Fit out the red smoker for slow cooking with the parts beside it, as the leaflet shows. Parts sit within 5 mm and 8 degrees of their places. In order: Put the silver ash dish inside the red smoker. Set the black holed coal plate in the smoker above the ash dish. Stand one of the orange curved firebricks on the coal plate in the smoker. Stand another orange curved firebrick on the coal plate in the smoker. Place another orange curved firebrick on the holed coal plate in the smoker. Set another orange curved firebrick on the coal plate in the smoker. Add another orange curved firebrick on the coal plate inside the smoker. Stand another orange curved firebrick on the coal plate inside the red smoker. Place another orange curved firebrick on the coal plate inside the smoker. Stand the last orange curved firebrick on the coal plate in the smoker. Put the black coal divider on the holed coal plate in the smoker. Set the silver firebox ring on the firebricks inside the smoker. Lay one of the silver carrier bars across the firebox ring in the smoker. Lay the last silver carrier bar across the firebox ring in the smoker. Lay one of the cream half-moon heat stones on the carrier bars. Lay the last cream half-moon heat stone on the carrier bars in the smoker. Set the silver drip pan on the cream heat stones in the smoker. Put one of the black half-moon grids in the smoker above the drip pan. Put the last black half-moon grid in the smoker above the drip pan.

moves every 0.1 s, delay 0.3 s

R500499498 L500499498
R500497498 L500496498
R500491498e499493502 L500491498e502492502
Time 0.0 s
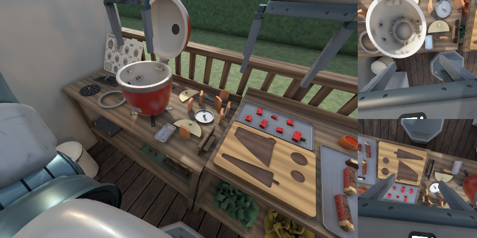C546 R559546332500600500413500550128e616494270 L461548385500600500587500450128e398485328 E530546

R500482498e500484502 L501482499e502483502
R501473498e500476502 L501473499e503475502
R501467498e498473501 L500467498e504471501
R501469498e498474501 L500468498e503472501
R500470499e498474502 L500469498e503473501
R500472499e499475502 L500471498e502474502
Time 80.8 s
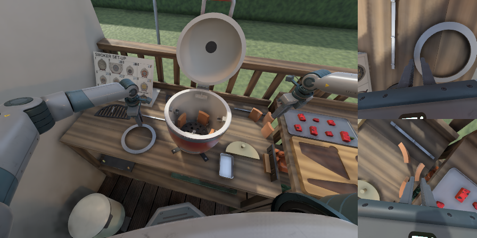C552 R635655375497599512598500522019e655552292 L443673377499600500501500400020e390581314 E491552

R498504499501501500515
R497511500
R497516500501502500500
R498517501
R499515500
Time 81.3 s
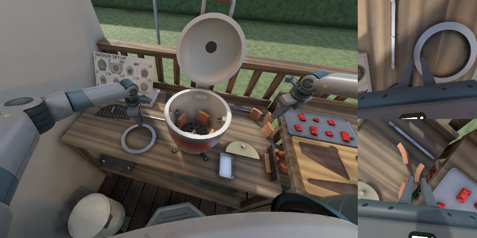C552 R635657376498599512598500521033e655552293 L443673377499600500501500400020e390581315 E491552

R499512501
R499507500
hold
hold
hold
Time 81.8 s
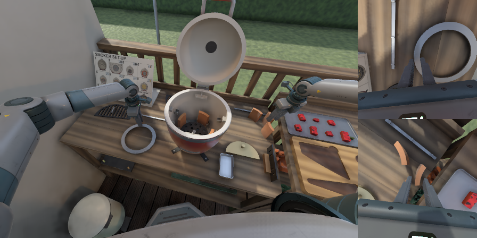C552 R634664376498599512598500519034e653554295 L443673377499600500501500400020e390581314 E491552

R499499498500500500466
hold
hold
hold
R500496499
R500486499
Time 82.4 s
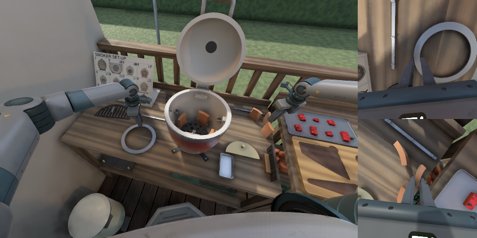C552 R634664376498599513598500519014e653554296 L443673377499600500501500400020e390581314 E491552

R499472500
R497452500
R495437498
R489425496
R482420494e505484486
R469422490e503483492
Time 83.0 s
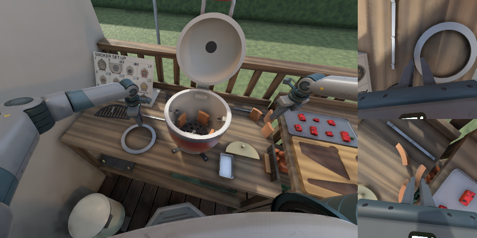C552 R634657376498599512598500519014e654552293 L443673376499600500501500400020e390581314 E491552

R456428486500499500500
R444438482
R435446480500498500500
R429452480499498500500
R425456480499497500500e486478526
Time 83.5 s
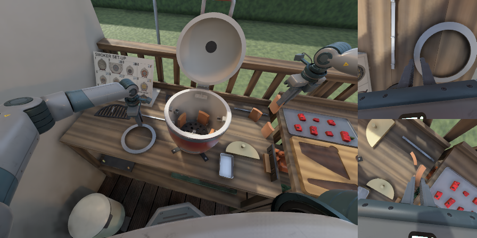C552 R625626374498599513598500519014e658546286 L443673377499600500501500400020e390581315 E491552

R423458480499497500500e481473532
R422460480500497500500
R421463479500497500500
R420466479500497501500
R419471478499497501500e461467545
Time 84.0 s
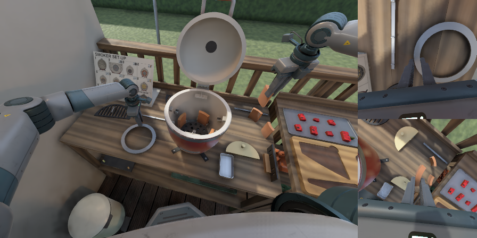C552 R596605366498599513597499522014e654538293 L443673377499600500501500400020e390581315 E491552

R417477478499497501500e455467547
R415485478499496501500e447467549
R414493479e441471549
R414503479500497501500e435476549
R415513479500497501500e430484549
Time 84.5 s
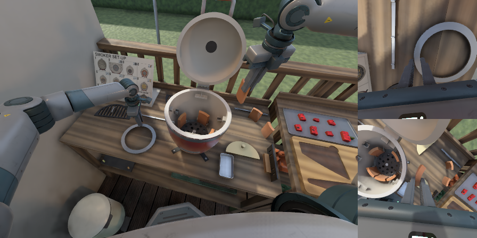C552 R563592358498599513596499526014e640525310 L443673377499600500501500400020e390581315 E491552

R417523480500497501500e426493548
R419530481500497501500e424500545
R423535482
R430539483500498501500
R447545486
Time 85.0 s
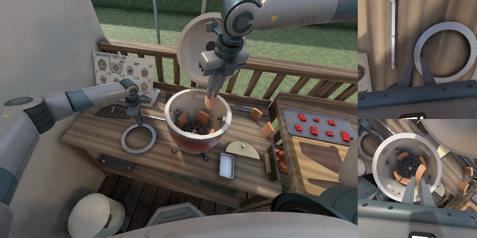C552 R528594350497599512595499531014e613515331 L444673376499600500501500400020e390581315 E491552

R465550490
R483555494500499501500e475535516
R494555497e485536512
R499549498e492534509
R500540499e493529506
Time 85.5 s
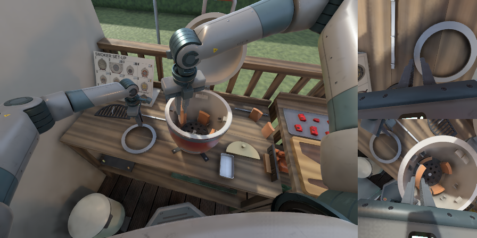C552 R502611344497599512594499533014e586521345 L444673376500600500501500400020e391581314 E491552

R500531499e496522505
R500522499
R500513499
hold
hold
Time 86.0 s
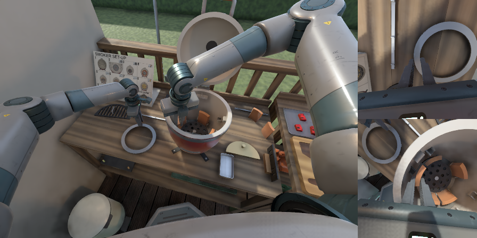C552 R500631343496599512594500534014e581534349 L444673376499600500501500400020e390581314 E491552

hold
hold
hold
R500502499500500499500
R500498499500500500500
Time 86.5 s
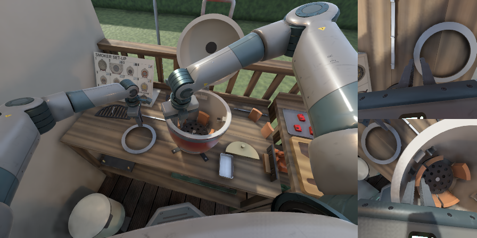C552 R500634344495599513594500534014e581537349 L444674377499600500501500400020e391582315 E491552

R501496498500500499500
R503496497
R503496497500500499500
hold
hold
hold
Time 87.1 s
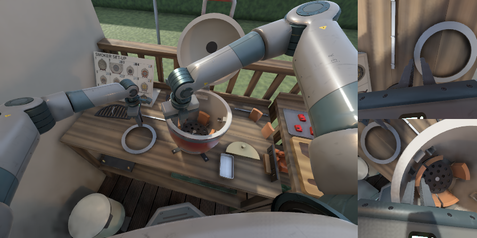C552 R501633343496599513594500534014e581536349 L444674376500600500501500400020e391581314 E491552

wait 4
R501499499
hold
hold
R501500499
R501502499
R500504499500500501500
R500505499
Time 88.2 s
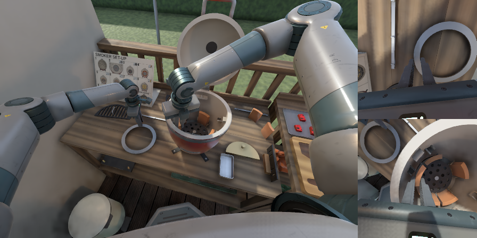C552 R501633343496599512594500534014e581536349 L444674376499600500501500400020e391581314 E491552

R500506499
R500506499
R500506499
R500506499
R500506499
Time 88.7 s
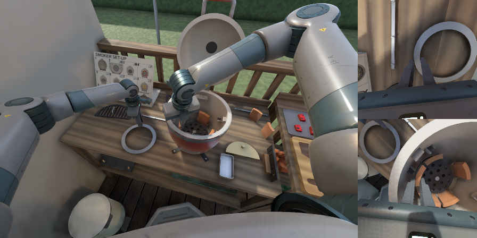C552 R501635343495599512594500534014e582537349 L444674376499600500501500400020e391581314 E491552

R500506499
R500506499
R501506499
R501506499
R501506499
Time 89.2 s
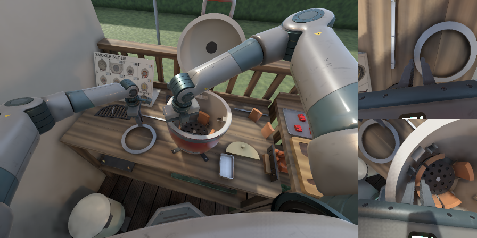C552 R501638343495599512594500534014e582540349 L444674376499600500501500400020e391581314 E491552

R501506499
R501506499
R501506499e497504500
R501506499e497503500
R501505498
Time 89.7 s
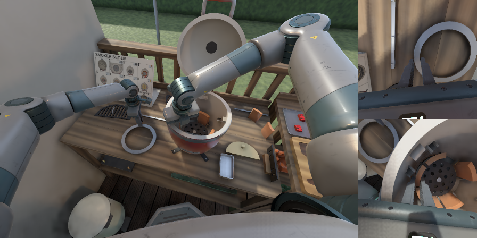C552 R501641343495599512594500534014e582542349 L444674376499600500501500400020e391581314 E491552

R501504498
R501503499
R501502499
hold
hold
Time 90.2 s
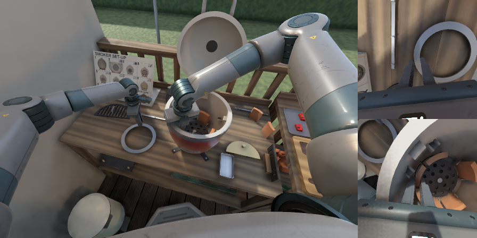C552 R502642343495599512594500534014e581542349 L444673376500600500501500400020e390581314 E491552

R501501499500500500510
R501501499500500500506
hold
hold
R500493499
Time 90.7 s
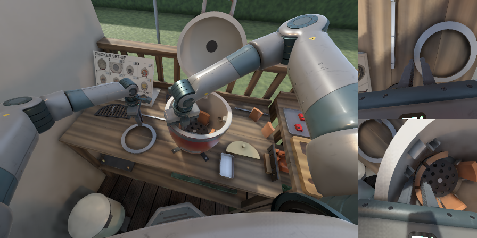C552 R502643343495599512594500534024e581543350 L444673376499600500501500400020e390581314 E491552

R500482499
R504467499
R514454500e520467492
R528446501
R545445502
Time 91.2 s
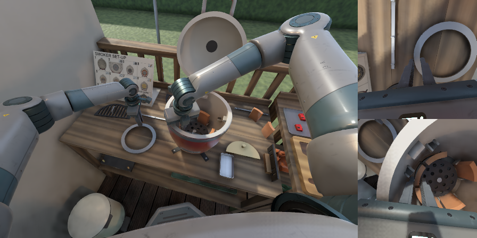C552 R502640343495599512594501534020e582542349 L444673376499600500501500400020e390581314 E491552

R559449502
R568453503e574475460
R572459504
R575464505
R578472506
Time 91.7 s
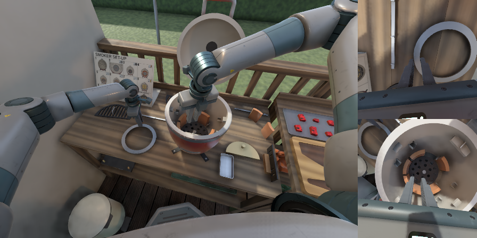C552 R518620344495599513594501534020e599529342 L444674376500600500501500400020e391581314 E491552

R580481508499501499500e569511443
R581492509499502498500e562517443
R581504511499503498500e555523444
R580515512500503498500e546529447
R577526513500503498500e539531451
